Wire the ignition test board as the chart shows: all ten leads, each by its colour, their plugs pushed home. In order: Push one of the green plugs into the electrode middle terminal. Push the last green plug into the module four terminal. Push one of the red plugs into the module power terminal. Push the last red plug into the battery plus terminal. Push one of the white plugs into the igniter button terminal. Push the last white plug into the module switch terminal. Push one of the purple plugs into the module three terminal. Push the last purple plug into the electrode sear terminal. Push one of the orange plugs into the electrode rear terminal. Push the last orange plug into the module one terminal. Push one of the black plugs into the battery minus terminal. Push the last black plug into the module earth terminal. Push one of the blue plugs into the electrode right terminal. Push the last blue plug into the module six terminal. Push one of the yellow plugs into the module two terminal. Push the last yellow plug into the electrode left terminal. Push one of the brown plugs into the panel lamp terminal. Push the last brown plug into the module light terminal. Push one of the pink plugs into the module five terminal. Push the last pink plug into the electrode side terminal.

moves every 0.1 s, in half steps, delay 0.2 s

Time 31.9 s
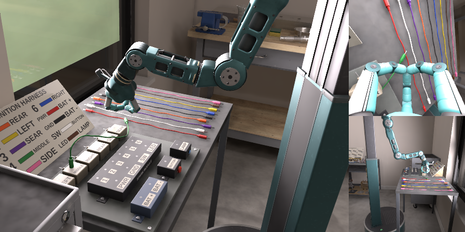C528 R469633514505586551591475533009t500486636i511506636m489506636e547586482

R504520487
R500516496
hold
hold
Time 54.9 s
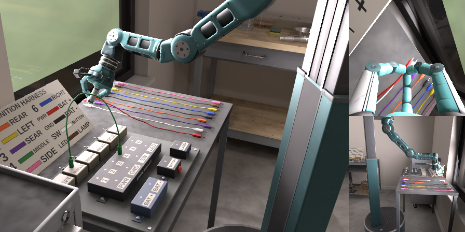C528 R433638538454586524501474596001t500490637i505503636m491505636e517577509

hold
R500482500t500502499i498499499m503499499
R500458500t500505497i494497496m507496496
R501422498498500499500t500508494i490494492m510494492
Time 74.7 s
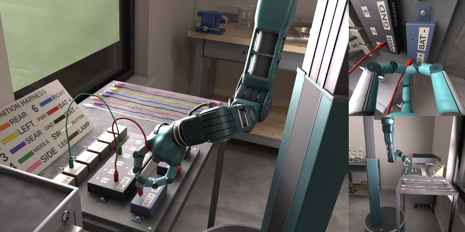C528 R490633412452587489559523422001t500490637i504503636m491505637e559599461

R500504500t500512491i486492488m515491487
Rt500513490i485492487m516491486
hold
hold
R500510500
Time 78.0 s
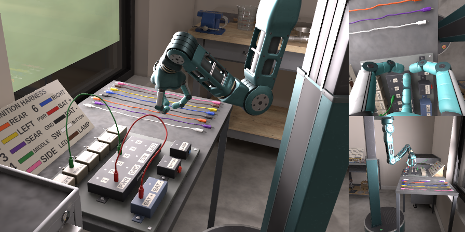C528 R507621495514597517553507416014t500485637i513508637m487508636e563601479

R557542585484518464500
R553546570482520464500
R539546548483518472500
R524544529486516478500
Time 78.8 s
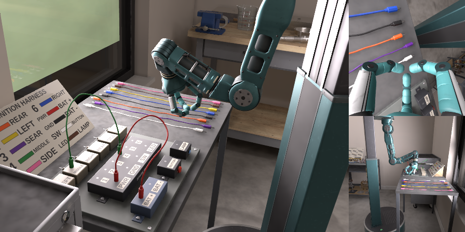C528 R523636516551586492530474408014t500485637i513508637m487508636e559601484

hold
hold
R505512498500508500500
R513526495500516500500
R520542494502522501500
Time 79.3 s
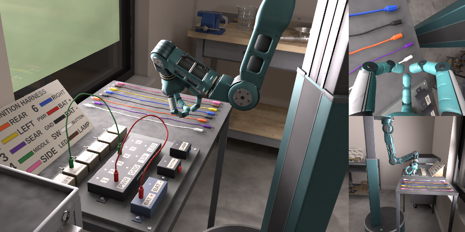C528 R523636516551586492530474408014t500485637i513508637m487508636e559601484

R522550495502522501500
R520548494500514500500
R517540493500506500500
R515530492
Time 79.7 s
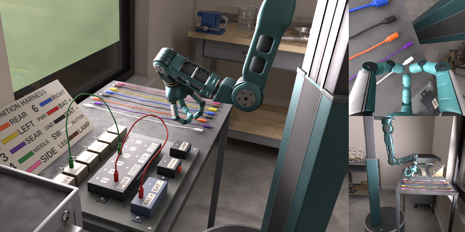C528 R527645514549586485516475405014t500485637i513508637m487508636e562601483

R512522494
R511512496
R508506497
R505504498
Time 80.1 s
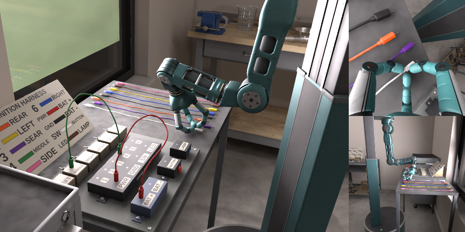C528 R529651513549586485515475404014t500485637i513508637m487508636e566602482

hold
Rm500500501
hold
Rt500503500m502499501
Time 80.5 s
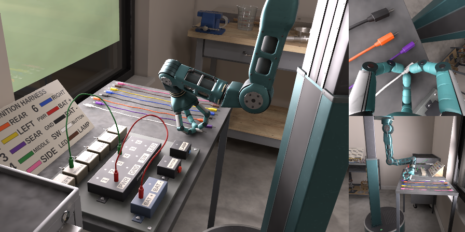C528 R530651513548586485515475404013t500485637i513508636m487508636e566602481

Rt500505500m504498500
Rt500505500m504498500
Rt500500499m501500500
Rt500503498i495497498m504498497
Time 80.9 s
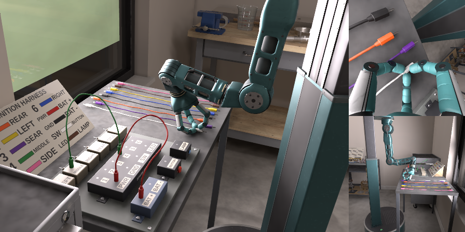C528 R530651513548586485515475404010t500488637i513508636m488507637e566602481

Rt500503497i494497497m505497496
R503502499
hold
Ri499499500
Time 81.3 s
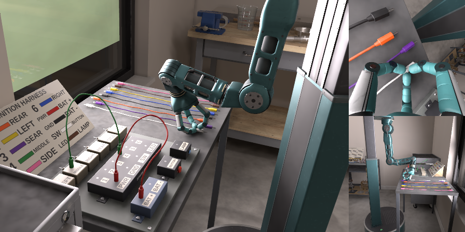C528 R530651513548586485515475404008t500489636i511506635m489506637e566602481

R502500501t500503498
R502494501t500504498m504497497
R500482500t500504497i499499500m505497496
R500470500t500505497i497498500m506496496
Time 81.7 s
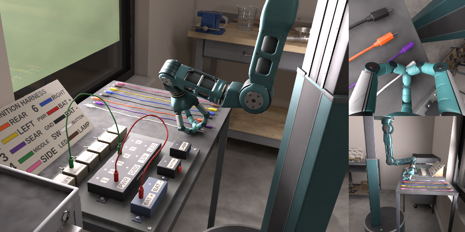C528 R530651513549586485515475404005t500489636i509505633m490506636e566602481

R500458500t500505497i495497497m507496495
R501452498502498501500
R501456498503494504500t500505497i496498498m508496495
R501466498504492506500
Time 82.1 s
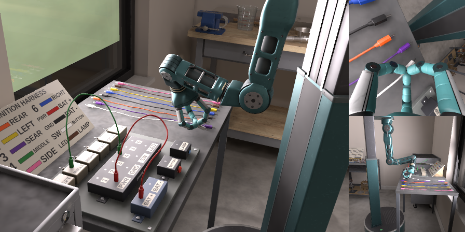C528 R530644513548586485515475404002t500490636i506504633m491505636e566602481

R500482500
R500494500502498501500
hold
hold
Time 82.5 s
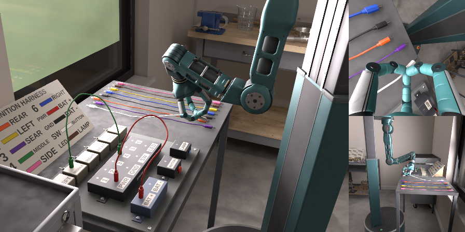C528 R531638513546588489520478405002t500490636i506504633m491505636e567602481

R500500500
hold
Rt500506496i502501503
Ri496498500
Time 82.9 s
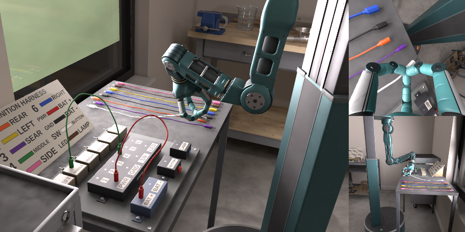C528 R530638513546588489520478404002t500490636i506504633m491505636e567602481

Ri496498500
Ri496498500
Rm508495494
Ri496498501
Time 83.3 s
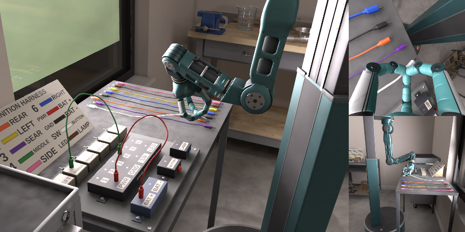C528 R530638513546588489520478404001t500490637i506503635m491505637e567602481

hold
hold
hold
hold
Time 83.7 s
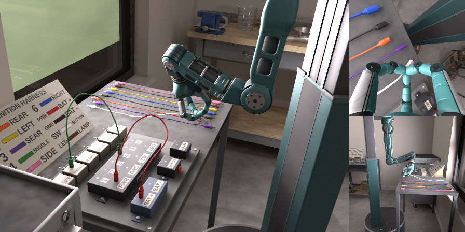C528 R530638513546588489520478404001t500490637i505503636m491505637e567602481

R511492496501496503500t500502499i498499499m503498498
R523484489504492506500t500506496i494496495m507496494
R536470475508484511500t500509494i490494492m511494491
R543458461513476515500t500509493i489494491m512493490
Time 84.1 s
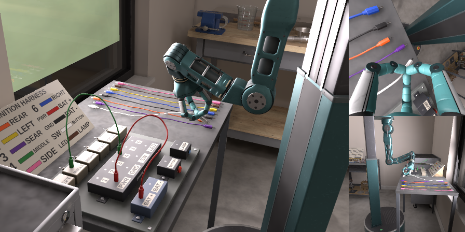C528 R533636511544590492524480405001t500490637i505503636m491505637e570602480

R530454452515472519500
R507460448515470520500t500510492i488493490m514492488
R489470450515470520500t500512491i487493489m515491487
R479476452512470521500t500513490i486492487m516491485
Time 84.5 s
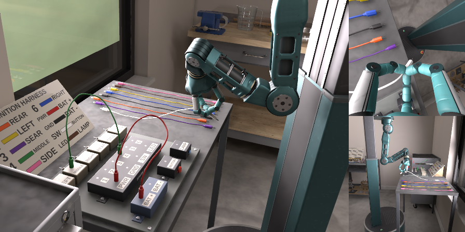C528 R537628502531595510545495411001t500490637i504503636m491505637e586600479

R472480451509472522500
R468482447506474525500
R463482442504476529500
R456482434502478532500
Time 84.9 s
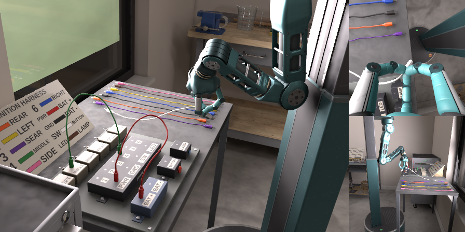C528 R532624493514597521560509420001t500490637i504503636m491505637e590599487

R444482422497484539500
R435484409489492541500
R431488398479502543500
R431494394473508542500t500511492i488493490m515492488
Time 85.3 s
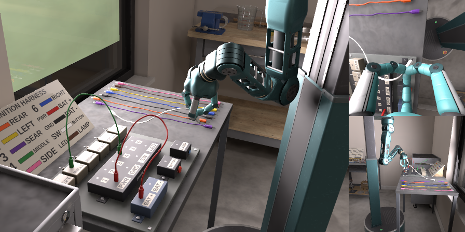C528 R520620478485597519564524427001t500490637i504503636m491505637e583600492

R439504397469512536500t500512490i486492488m516491486
R447518408468512529500t500513490i486492487
R463534433476506522500
R480546459486498515500
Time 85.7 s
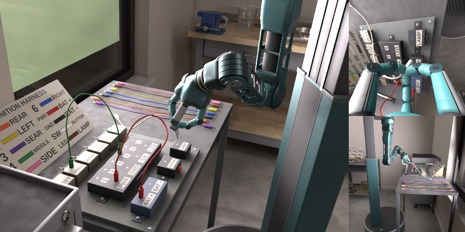C528 R506622454459591500551523417001t500490637i504502636m491505637e575601487

R493540483494496508500
R498528495496496503500
Rt500510493i490494492m513493490
R501504503
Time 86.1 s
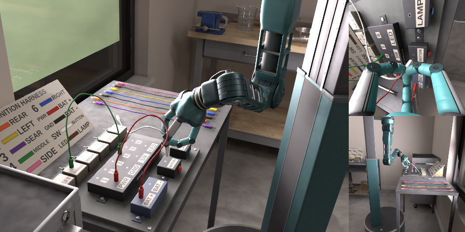C528 R504628450455589496551522417001t500490637i504502636m491505637e576601489

hold
R500500500
hold
R500500500
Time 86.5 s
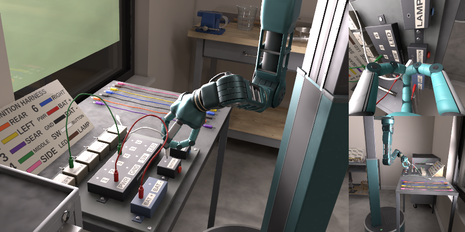C528 R504629450455589495552522417001t500490637i504502636m491505638e577601489

hold
R500500500499500502500
R500502500497500507500
R502504501497500512500
R502504501497500512500
R500504500497500510500
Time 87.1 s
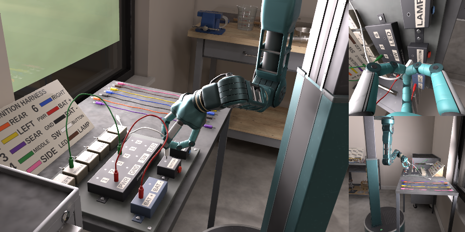C528 R504629450451587494551523417001t500490637i504502636m491505638e578601491

R500506500
R498508499
R498510499
R496510498
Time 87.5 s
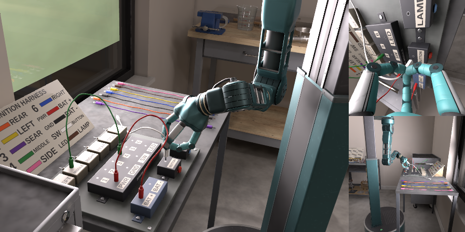C528 R504630450447585493550524417001t500490637i504502636m491505638e579600493

R500510500
R502510501i489494491m513492489
R502516501t500511491i488493489m515492487
R500518500t500513491i486492488m516491486
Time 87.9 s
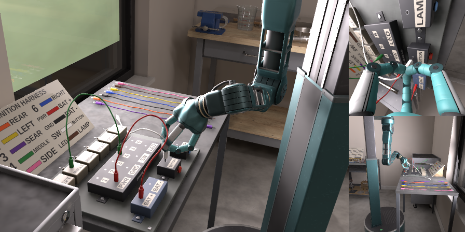C528 R504631450447584492549524416001t500490637i504502636m491505638e579600493

Rt500513490i486492487m517490485
Ri486492488
hold
hold
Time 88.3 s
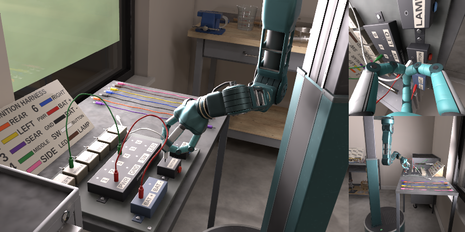C528 R504632450446584492549524416001t500489637i504502635m490506637e579600494

hold
R502498501
R500486500
R498482499
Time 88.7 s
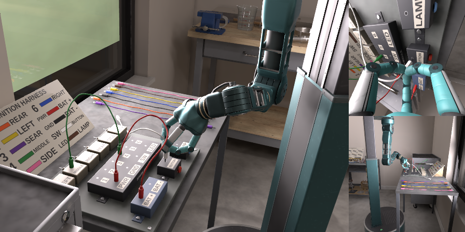C528 R504632450447584493550524416001t500489638i504502635m490506638e579600494

R500486500t500511492i490494492m513492489
hold
hold
hold
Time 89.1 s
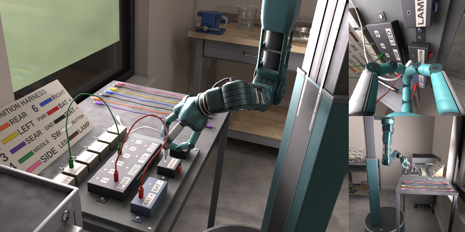C528 R504630450447585493550524417001t500489638i504502635m490506638e578600493

hold
R498500499504500497500
R500500500509500495500
R500500500512500494500
R500502500512500493500
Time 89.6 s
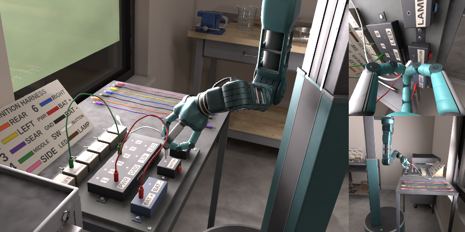C528 R504630450448585494550525417001t500489638i504502635m490506638e577601492

R500504500
R498506499
R498508499
R498508499
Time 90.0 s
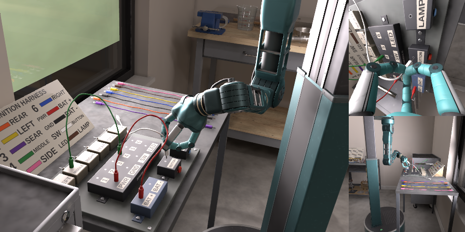C528 R504630450451587500551528419001t500489638i504502635m490506638e576601490

R498510499
R500510500
R500510500
R502510501
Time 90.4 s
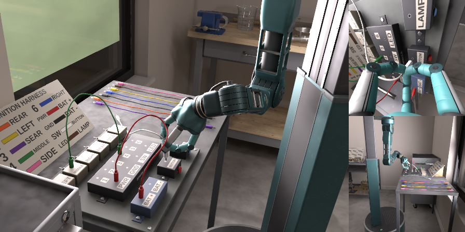C528 R504632450451587500551528419001t500489638i504502635m490506638e576601490

R502508501
hold
Rt500512491i488493490m515491487
Rt500513490i487492489m516491486
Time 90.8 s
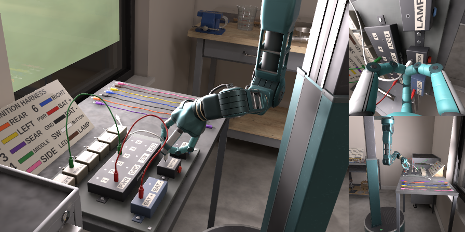C528 R504634450451587500551528419001t500489638i504502635m490506638e576601490

R500502500t500514490i486492488m517490485
R500510500
R500516500
R502524501
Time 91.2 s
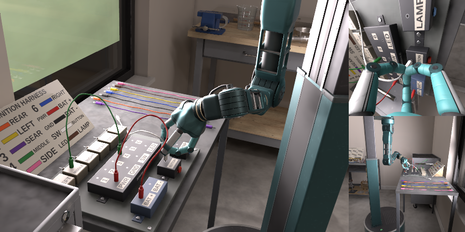C528 R504634450451587500551528419001t500489638i504502635m490506638e576601490

R502528501
R498526499
R498526499
hold
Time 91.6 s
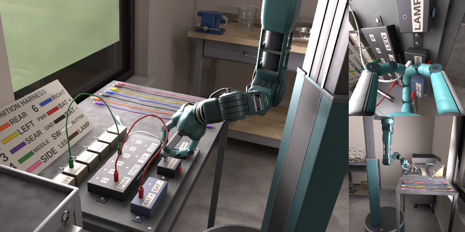C528 R504636450450587500550529418001t500489638i503502635m490506637e577601491

hold
R498512499501500498500t500514490i487493489m517490486
R500498500500500500500t500510492i492495493m513493489
R511482501t500502497i502501499m504498496
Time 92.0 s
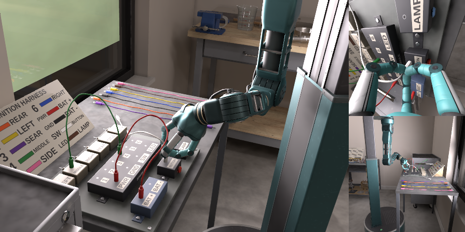C528 R504636450449586499550529418001t500489637i503502634m490506637e577601491

R523460502497500501500t500497499i509505502m498501499
R539430507486504506500t500495499i509505501m496502499
R543410512469512514500t500496500i507504502
R514416518446534520500
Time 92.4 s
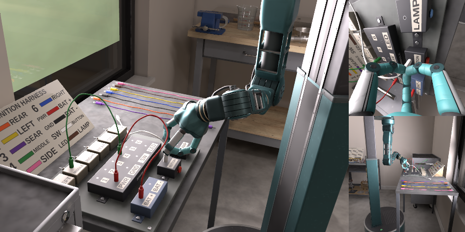C528 R507630450449586498550528418005t500488636i508505635m490506636e577600494

R477436524423556525500
R450458529415572524500
R441472534417578524500
R436480540421582526500
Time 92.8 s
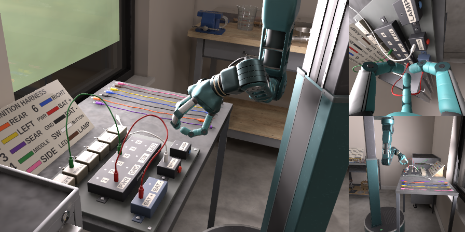C528 R507615454434572481522494403013t500485636i513507636m487508636e583599498

R434488550423582527500
R431492560424584528500
R432494567426586529500
R436496573428588530500
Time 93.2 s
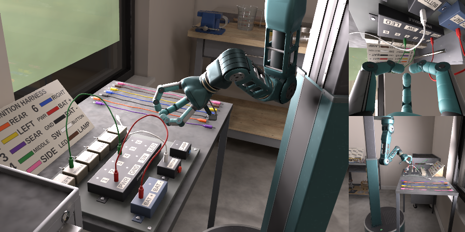C528 R491610465412546494471435430013t500485636i513507636m487508636e586599491

R440498578429588528500
R447500579430590526500
R450502580431592524500
R455504580431592522500
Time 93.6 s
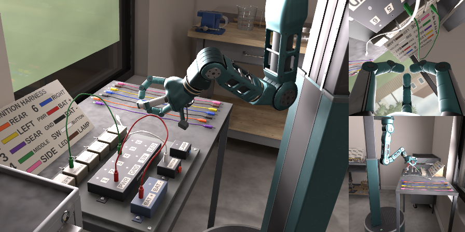C528 R480609479410535526461409487013t500485636i513507636m487508636e579601483

R459506580431592522500
R464508576432592521500
R467512573431592520500
R468516567431592518500
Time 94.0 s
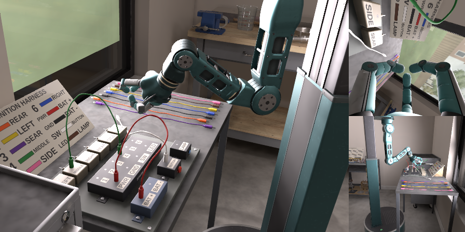C528 R471611497433544560489415551013t500485636i513507636m487508636e563601479

R470522563430592517500
R471534555433586514500
R476546546438576513500
R482558529455554510500
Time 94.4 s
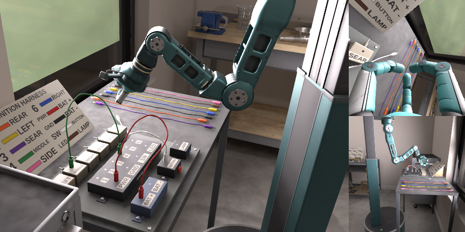C528 R465615511469571564542450576013t500485636i513507636m487508636e546598483

R490560515474532508500
R497548505489512504500
R502530501
R501516498500500500500
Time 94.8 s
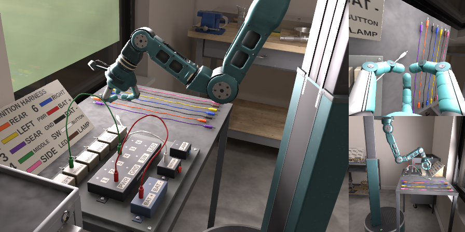C528 R462627516485586549569474567013t500485636i513507636m487508636e543597486

hold
hold
hold
R499508506500498500500
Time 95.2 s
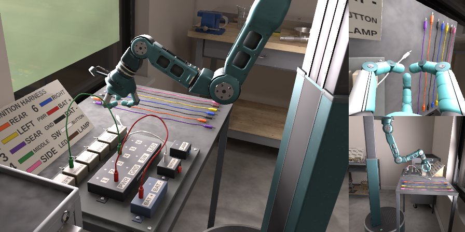C528 R462630516485586549570474567013t500485636i513507636m487508636e544598486

R498522513500496500500
R498536519500494500500
R499546520500492500500
R499556521500492500500
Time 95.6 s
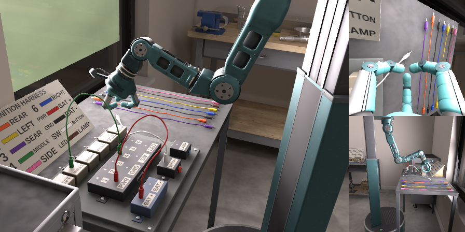C528 R462635518483586549568474569013t500485636i513507636m487508636e545598486

R497562521499494502500
R497554521501496503500
R496542518
R495530515
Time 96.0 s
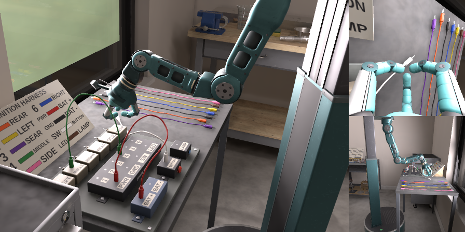C528 R461646522481586548565474571013t500485636i513507636m487508636e546598487

R494522513
R495512511
R496506509
hold
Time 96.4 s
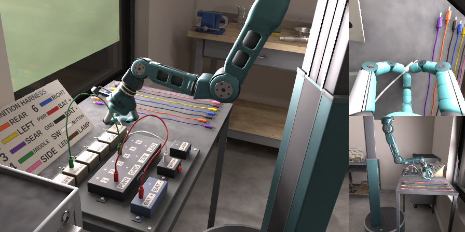C528 R460651525481585548565474571013t500485636i513507636m487508636e545598489

Rm500500501
hold
hold
Rt500502500i498499500m501499500
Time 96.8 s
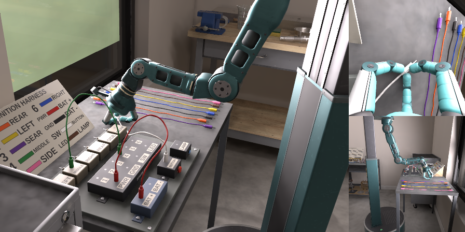C528 R459651526481585548565474572013t500485636i513507636m487507636e544597489

Rt500505500i496498500m504498500
Ri496498500
Rt500501499i498499499m502499498
Rt500502497i497498497m505497495
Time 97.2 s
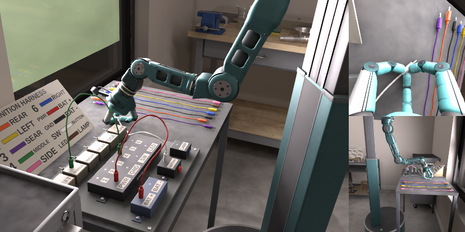C528 R459651526481585548565474571009t500487637i511506636m488507638e544597489

Rm504498496
hold
R500498500i499499500
R500494500t500502498
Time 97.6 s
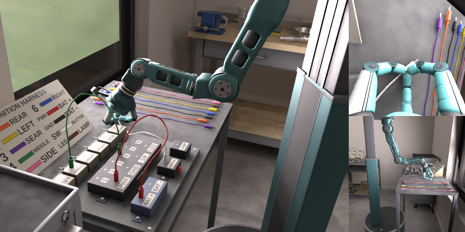C528 R459651526481585548565474572006t500488636i508505633m490506635e545597489

R500482500t500504497i498499500m504497497
R500470500i497498500m505497497
R500458500t500505498i496498499m506496497
R500452500i496498498m506496496
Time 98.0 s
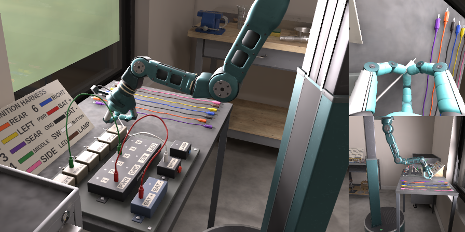C528 R460648526480585548565475572003t500489635i507504634m491505635e545597489

R500456500t500505498i496498498
R500466500m507496495
R500480500t500505497
Ri496498498
